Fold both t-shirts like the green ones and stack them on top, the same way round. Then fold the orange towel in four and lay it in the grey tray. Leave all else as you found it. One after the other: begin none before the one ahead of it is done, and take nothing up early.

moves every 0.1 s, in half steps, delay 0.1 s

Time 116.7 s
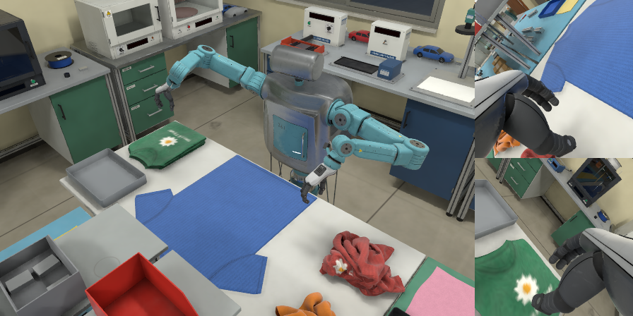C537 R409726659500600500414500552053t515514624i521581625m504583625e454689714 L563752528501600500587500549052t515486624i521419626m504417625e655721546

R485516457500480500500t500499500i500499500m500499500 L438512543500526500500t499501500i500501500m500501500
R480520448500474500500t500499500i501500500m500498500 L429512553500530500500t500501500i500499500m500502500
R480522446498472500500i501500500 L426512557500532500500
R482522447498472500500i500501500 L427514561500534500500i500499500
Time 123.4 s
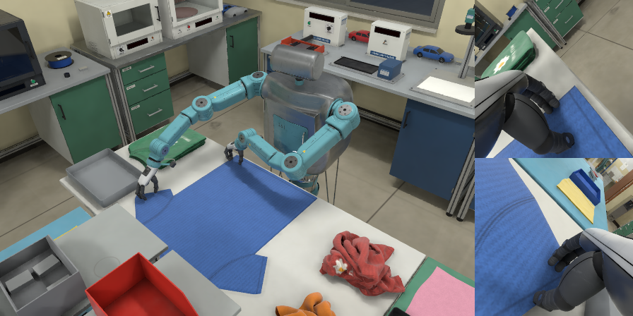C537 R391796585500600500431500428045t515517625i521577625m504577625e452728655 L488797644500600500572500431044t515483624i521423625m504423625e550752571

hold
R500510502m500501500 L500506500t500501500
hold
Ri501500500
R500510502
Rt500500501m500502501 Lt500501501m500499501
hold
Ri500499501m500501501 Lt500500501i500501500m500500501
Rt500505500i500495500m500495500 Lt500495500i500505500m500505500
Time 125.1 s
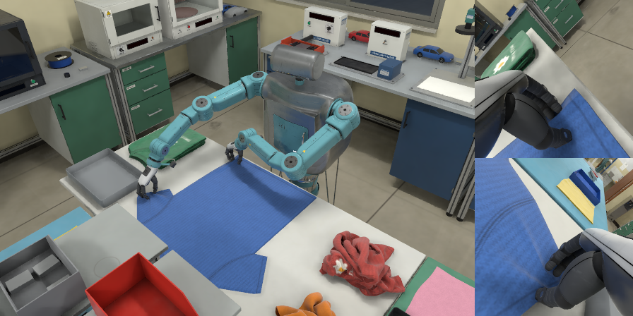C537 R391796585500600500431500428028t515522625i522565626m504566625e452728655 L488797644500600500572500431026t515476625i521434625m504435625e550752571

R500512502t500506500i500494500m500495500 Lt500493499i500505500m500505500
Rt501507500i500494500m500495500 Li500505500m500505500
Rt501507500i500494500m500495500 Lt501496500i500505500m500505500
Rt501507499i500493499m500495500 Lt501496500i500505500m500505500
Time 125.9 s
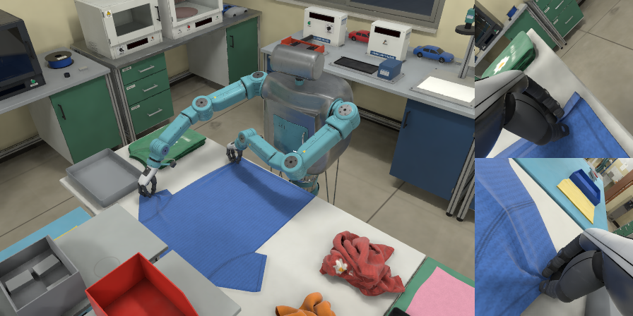C537 R391796585500600500431500428004t515534625i521552626m504554625e452728655 L488797644499600500572501431007t515468625i521445626m504446626e550752571

Rt500502499i500495498m500495499 L498508498t501498500i500507499m500506500
Rm500494499 L498508498t501494498
Rt501514496i499492497m500496498 L500508498t502477492i499514494m500508496
Rt503529488i498482492m501492495 Lt504462483i497522489m501511493
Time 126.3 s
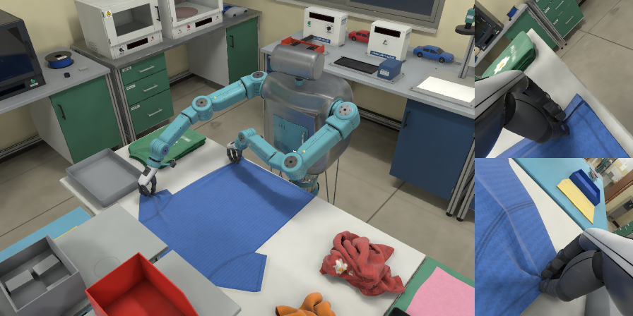C537 R391796585500600500431500428001t515534625i521550625m504550626e452728655 L488796644499600500572501431002t515468625i521450625m504450626e550752571

Rt505542479i497474486m501488492 L500506498t506455477i496526485m501514491
Rt506542477i497473485
hold
Rt506542477i497472484m500487492 Li496527485
hold
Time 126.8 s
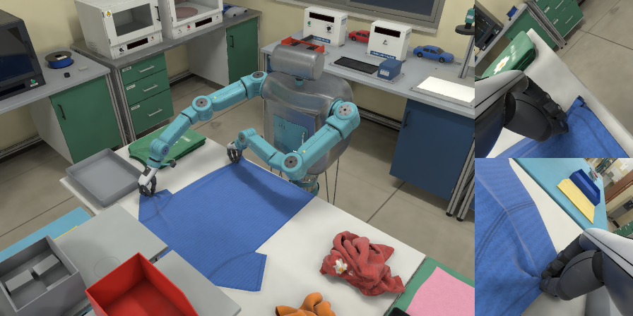C537 R391797585500600500431500428000t515536625i521550625m505550625e452728655 L488796644500600500572500431000t515464625i521451625m505450626e550752571

R500512502
Lt506457476m500515491
hold
hold
Li496527484
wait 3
R500510502
hold
hold
R500512502
hold
hold
R502488502 L498502498498502498500
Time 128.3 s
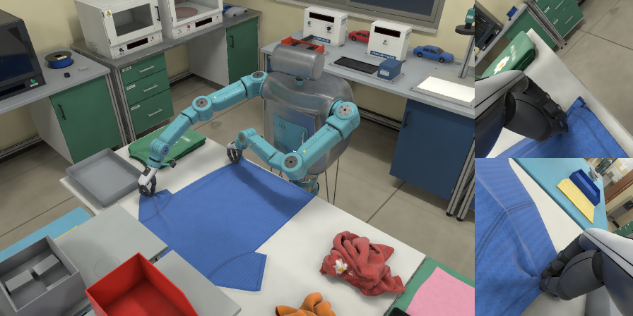C537 R391797585500600500431500428000t515536625i521549625m506550625e452728655 L488796644500600500572500431000t515464625i521451625m504450626e550752571

R504466501500498500500 L500494498
R507452495498498502500 L502488498
R511450492496496501500 L505484497
R514452488496496501500 L505484497
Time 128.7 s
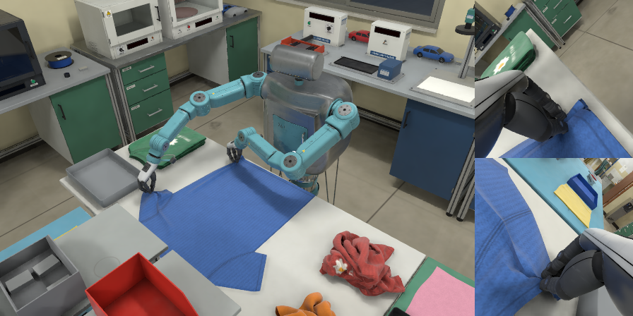C537 R392789585499600499432499427000t515536625i521549625m506550625e450723659 L488795644501600499572499430000t515464625i521451625m504451626e550751570

R517454484498496502500 L505486497
R522454479498496502500 L505486495
R526456476498496502500 L507486493
R528460474498496502500e502464500 L508488491
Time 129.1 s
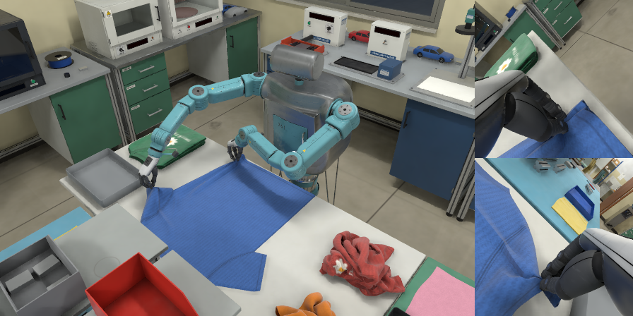C537 R396779581498600497434496425000t516536625i521549625m506550625e448717662 L489791643500600499572499430000t515464625i522451625m504451626e550749569

R531462473498496502500e503466496 L508488491
R536462467496496501500i497480487m500487493e503474494 L509488491
R538466466t507537479 L512488490
R540470464498498502500 L512490490
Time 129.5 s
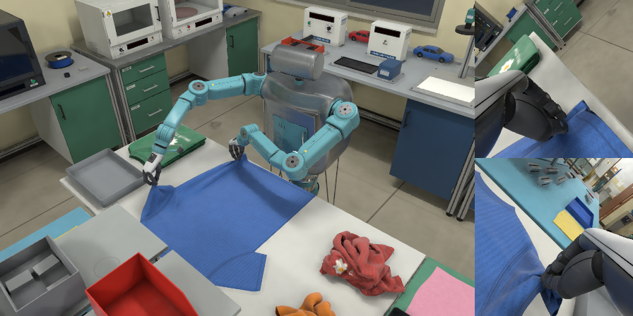C537 R403771575497600494436493423000t512542623i521542623m504550625e449711662 L491789641500600499572499430000t515464625i522451625m504451626e551748567

R541472462497496504500 L512492490
R543476460497496504500 L512492488
R545478459498496502500 L512492488
R548482455498496502500 L514494488
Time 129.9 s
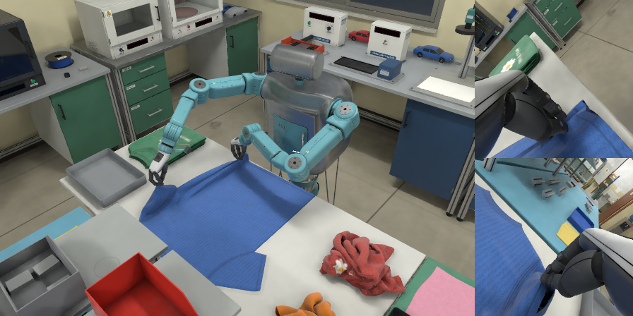C537 R412765566494600492438490422000t512547621i521541622m502552626e450707658 L494787638500600499572499430000t515464625i522451625m504451626e553748564

R545486459498496502500t508530482i497481488 L514494488
R528492474
R509498491498500500500t508528483
Rm503483490
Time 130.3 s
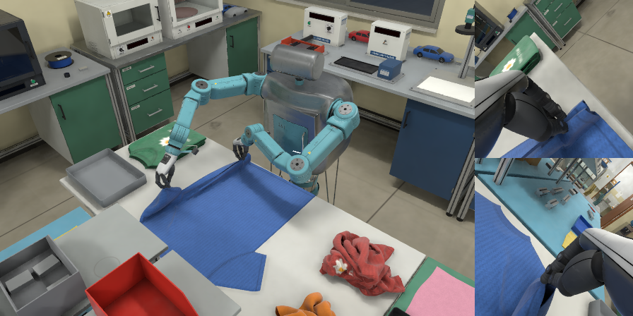C537 R419763559494599491440489421000t512549621i521541622m502553627e452705654 L496786636500600500572499430000t515464625i522451625m504451626e554748561

hold
Rt508528483
hold
hold
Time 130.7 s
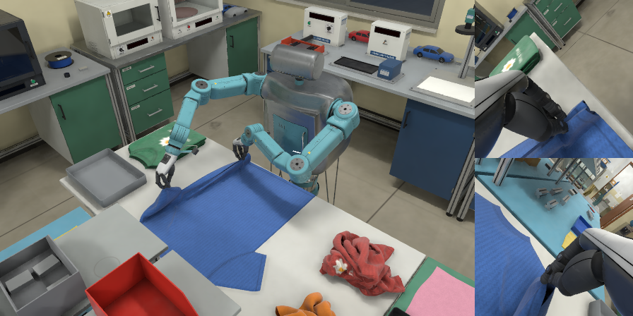C537 R419763559494599490440489421000t513550620i520541622m504554627e452705654 L496786636501600499572499430000t515464625i522451625m504451626e554748561

hold
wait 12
R521492481500498502500e508488485 L507496493500498500500
R541486462498496502500e517484472 L514492488502498500500
R552488452497496504500 L516492486
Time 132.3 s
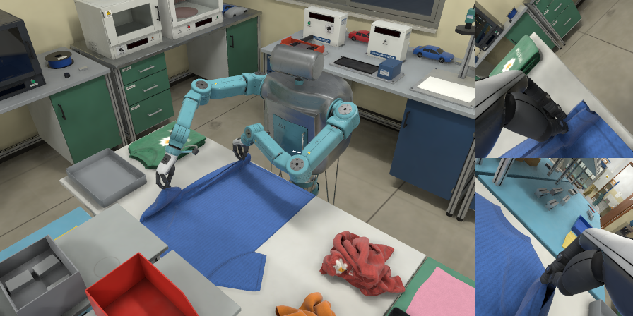C537 R421762558494599490440488421000t513551620i520541622m504554628e453705653 L496785636501600499572499430000t515464625i522451625m504451626e555748561

R550496453497496504500 L516498488
R548504455496496501500 L514502488
R548510455 L514502486
R547514457498496502500 L514502488
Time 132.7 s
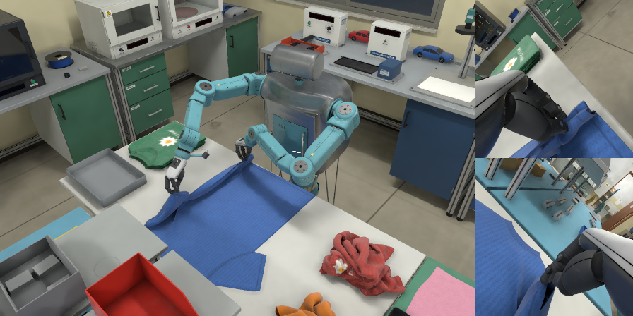C537 R431761548492599488443485419000t513551620i520541622m504554628e457704645 L499785633500600500572500431000t515464625i522451625m504451626e558748558

R547516459497496504500 L514504488
R543518460495496503500 L512506490
R543524460e530512464 L512508488
R541528462498496502500 L512508490
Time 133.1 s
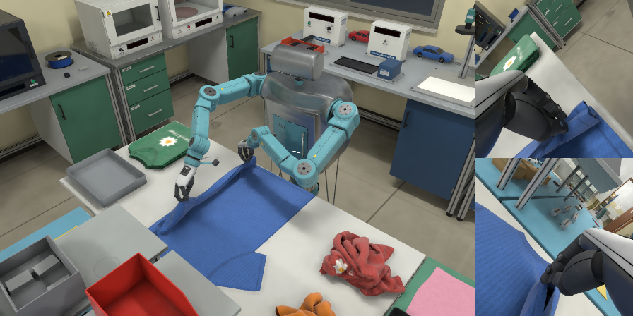C537 R441764539491598485445483418000t513551620i520541622m504554628e463707638 L502785631500600500572500431000t515464625i522451625m504451626e561749555

R538528466495496503500 L512508490
R535532469 L510510489
R533536471496496501500 L509510491
R531538473498496502500 L509510493
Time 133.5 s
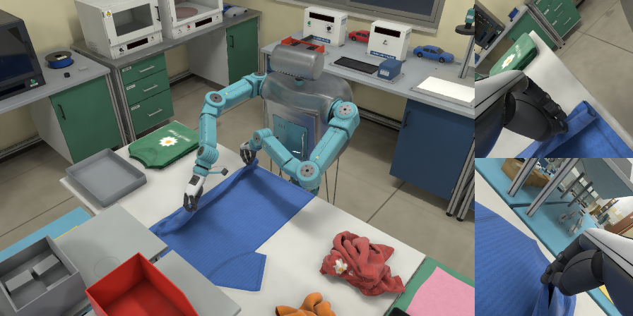C537 R450771531490598483447480417000t513551620i520541622m504554628e469711631 L505787628500600500572500431000t515464625i522451625m504451626e564750553

R526540476497496504500 L507512493
R524542479495496503500 L507514495
R519544483496496501500 L505514495
R514546486498496502500e522548489 L505514495
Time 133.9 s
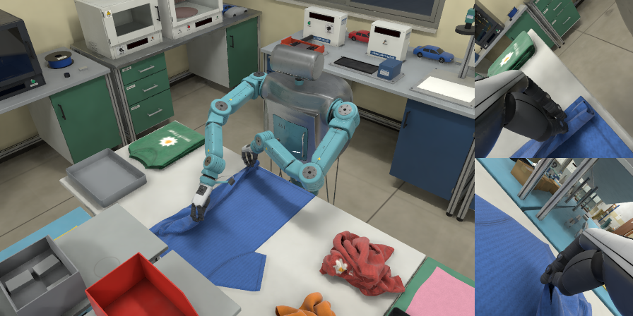C537 R456779526489597481450478416000t513551620i520541622m504554628e474718626 L506790627500600500572500431000t515464625i522451625m504451626e566751552

R512548488497496504500e521552493 L505514497
R509550493e519548495 L502514498
R507544495496498501500e519542497 L500514498
R502528498e512526500
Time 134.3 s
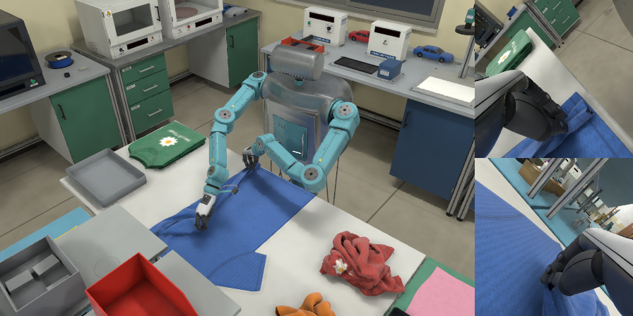C537 R458789524488597479453475415000t513551620i520541622m504554628e479728625 L507793626500600500572500431000t515464625i522451625m504451626e568752552

R500510500e504510501
hold
L500502500
hold
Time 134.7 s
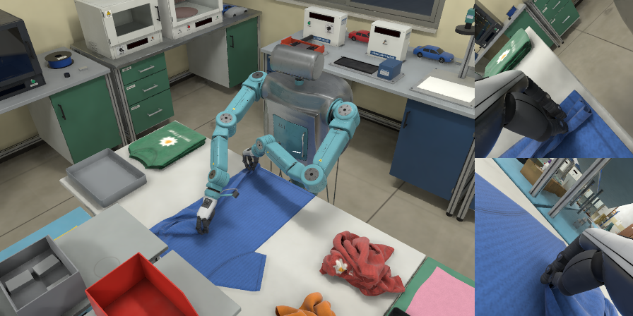C537 R459793523488597477453474416000t513551620i520541622m504554628e481732625 L507794626500600500572500431000t515464625i522451625m504451626e568753552

hold
Rt507522487i498486491m501485491 Lt505462481i497523488m501510493
Rt504500498i501506501m500500496 L500500502t502483493i499502498m500495498
Rt502474504i502528505m500514499 L500500502498500502500t500510500i500481501m500483500
Rt503467506i501531504m500518499 Lt500521500i500475501m499479501
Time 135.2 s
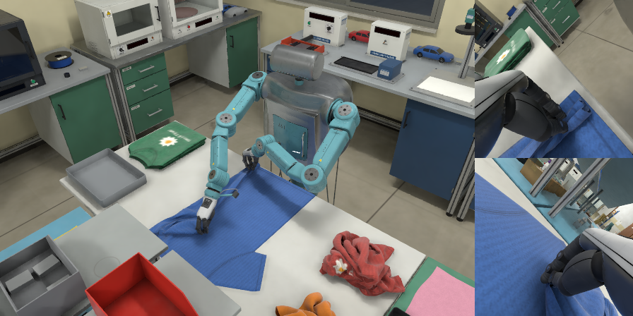C537 R459793523488597477453474416000t512551619i521543622m504557627e480732625 L507794626500600500572500431000t515463624i521449626m505447625e568753552

R500500498t504461505i502530504m501518498 L502500500500500500500t500525500i499476499m499481500
Rt502480502i499517500m500513499 Lt500519499i500484499m499485500
Rt500493499m500506499 L500500500t500506499i500494499m500492499
Rt500501500 Lt500499500m500496500
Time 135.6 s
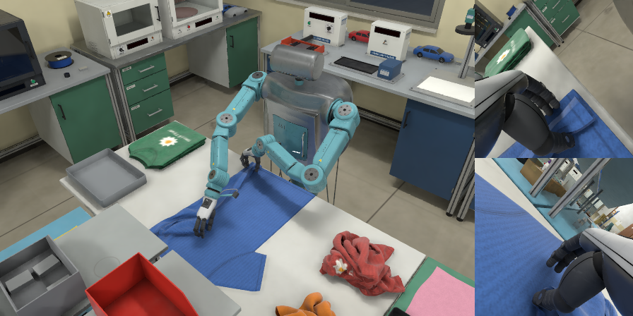C537 R459793523488597477453474416045t515515625i522575626m504576625e481732624 L507794626500600500572500431047t515486624i521423625m504425625e568753552

L500500498
R500498500t500501500e497508504 L503500496i500501500
R500496500e497510506 L505500495
R500494500e497506504 L507500495
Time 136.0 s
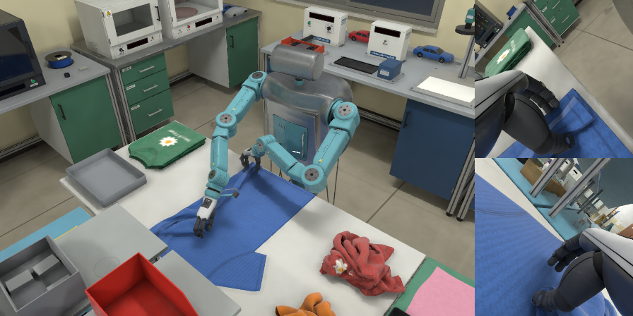C537 R459793523488597477453474416045t515517624i521577626m504577625e481732625 L508794626500600500572500431046t515484624i521423625m504423625e568753552

R500492500e495500503 L507500493
R500492500e495500503 L509500491
R500494500
L502500498
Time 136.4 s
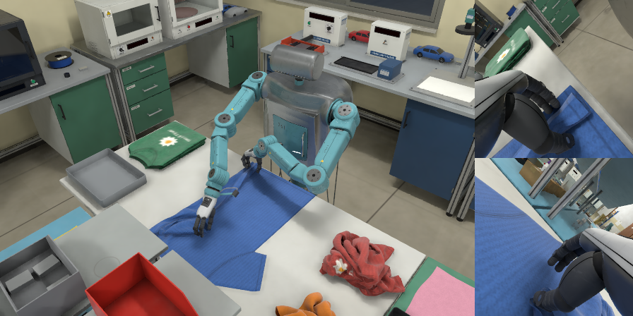C537 R459791523488597477453474416045t515517624i521577626m504577625e480733625 L509794624500600500572500431045t515484624i521423625m504423625e570753550

hold
R498500500
hold
hold
R502488502502502500500 L517500484
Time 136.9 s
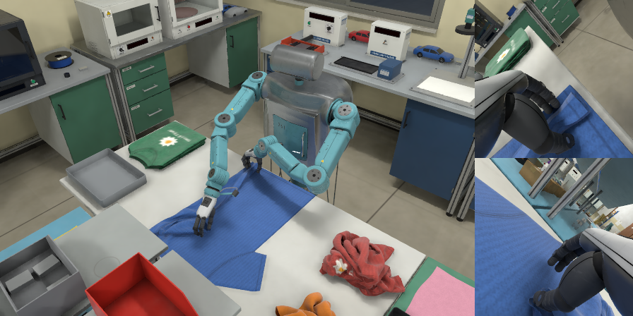C537 R458791523488597477453474416045t515517624i521577626m504577625e480733625 L510794624500600500572500431045t515484624i521423625m504423625e570753550

R503476505 L531498469
R505468505502504498500 L541498456
R505466505504506499500 L540496452500496500500
R505464507504508499500 L535490443500490500500e559478461
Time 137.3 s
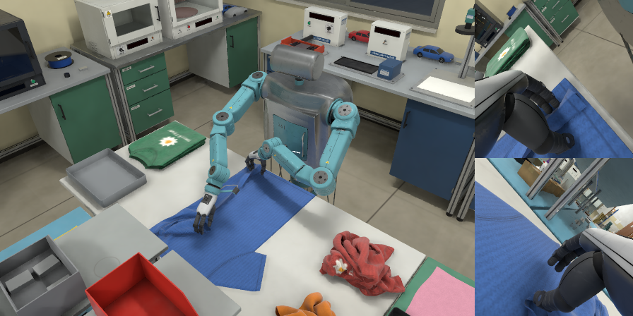C537 R459787524488597479452475416045t515517624i521577626m504577625e478730626 L515794618500600500572500431045t515484624i521423625m504423625e577752545

R507462509504508499500 L531482434500486500500
R508458513505508497500 L522470425500482498500
R510460514505510497500 L513462417500480498500
R510458516505514497500 L506456410500480500500
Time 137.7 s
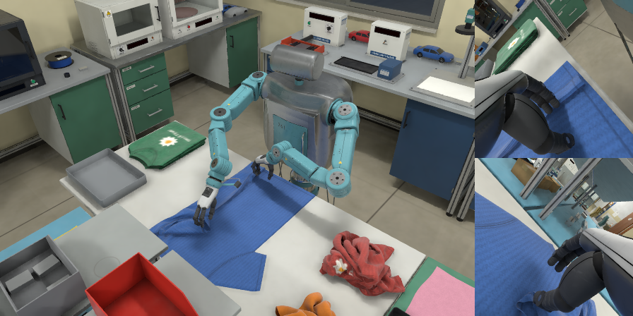C537 R461779526488598482446479418045t515517624i521577626m504577625e475726627 L522790604500600500579500438045t515484624i521423625m504423625e591747537

R509460518505516495500 L503454405500480500500
R511458520505516495500 L505456404500476500500
R512458524505516495500 L507462406500470500500
R512458526505518495500e491468505 L509466408500466500500
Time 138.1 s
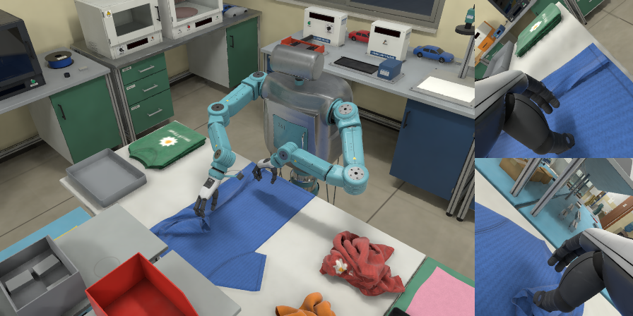C537 R463770530489599487437483424045t515517624i521577626m504577625e473721628 L523780585499600500588501452045t515484624i521423625m504423625e604738532

R512458528505518495500e493466505 L509468408498464498500
R511460530505518495500 L509468408498464498500
R513462532505516493500 L507468408500464500500
R513464534507516493500 L506470412500464500500
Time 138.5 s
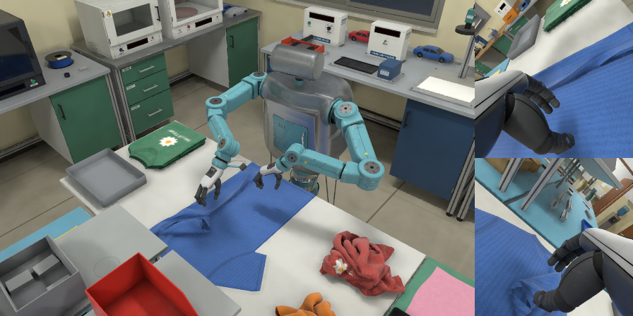C537 R465761536491599491427487433045t515517624i521577626m504577625e471714629 L525773565500600500597500476045t515484624i521423625m504423625e615731531

R511464534507516495500 L504470413500464500500
R513468534505516495500 L503472417498466500500
R513468534505516495500 L502476421498468500500
R512472536505516497500 L500478425500470500500
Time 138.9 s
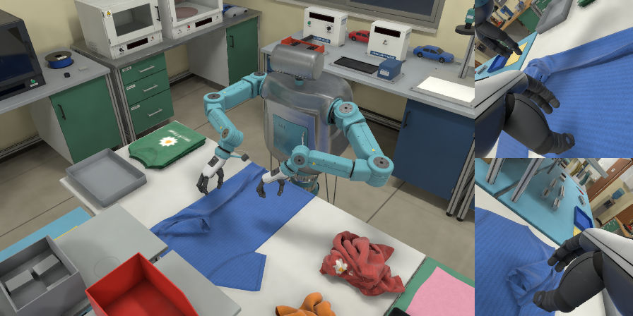C537 R468753544495600495419493441045t515517624i521577626m504577625e469710631 L526767546500600500600500502045t515484624i521423625m504423625e621727531

R513474534505514497500 L501480429500470500500
R511478532505512497500 L500482435498472500500
R511480530505512495500 L499484441498476500500
R510482528503510496500e492484511 L498488449500480500500
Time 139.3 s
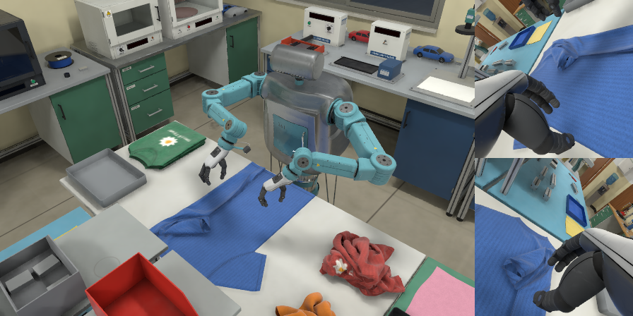C537 R471748551497600498413497450045t515517624i521577626m504577625e467707633 L526762531500600500597500524045t515484624i521423625m504423625e622725530

R508486524503508496500 L496490459500482500500e494488497
R504492515 L498494475498488500500
hold
L500500500500500500500
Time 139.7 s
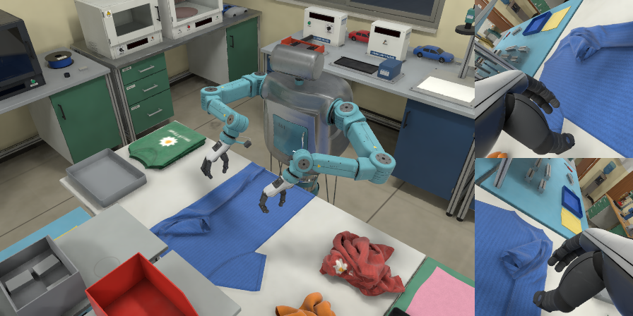C537 R473745556500600500411500455045t515517624i521577626m504577625e466704635 L526760522500600500593500536045t515484624i521423625m504423625e621723530

L500500500
hold
B500501499
B500502489
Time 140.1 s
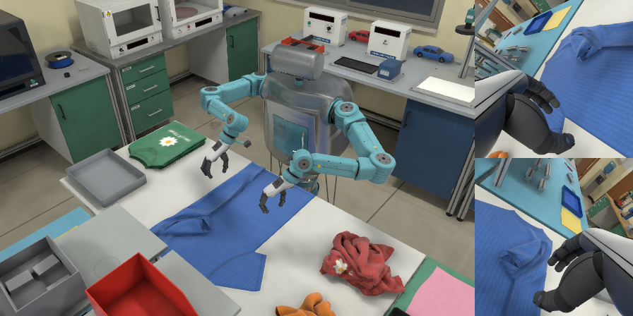C537 R473745556500600500411500455045t515517624i521577626m504577625e466704635 L526760522500600500593500536045t515484624i521423625m504423625e621723530

B500505472
B500507455
B501509445
B501510443
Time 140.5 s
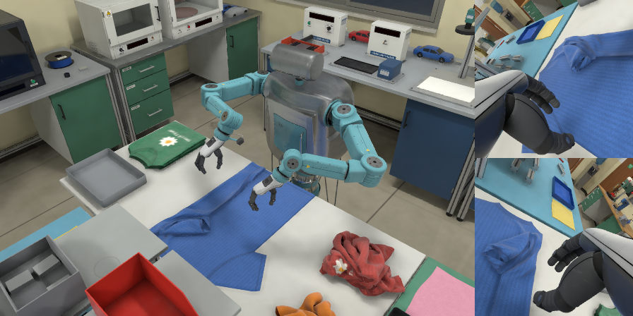C537 R464745566500600500407500464045t515517624i521577626m504577625e466704642 L514760526500600500596500527045t515484624i521423625m504423625e612723526

B500509450
B500506464
R502500500 B500502483
hold
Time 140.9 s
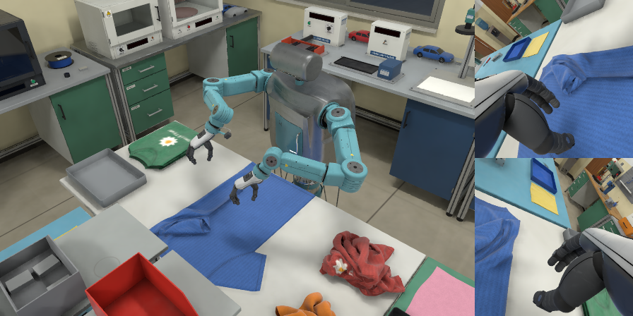C537 R455745579500600500403500477045t515517624i521577626m504577625e466704656 L499760534500600500599500513045t515484624i521423625m504423625e594723519

hold
hold
hold
hold
R508504499500492500500t500504500i500496500m500496500 L506500489500498500500t500496500i500503500m500504500
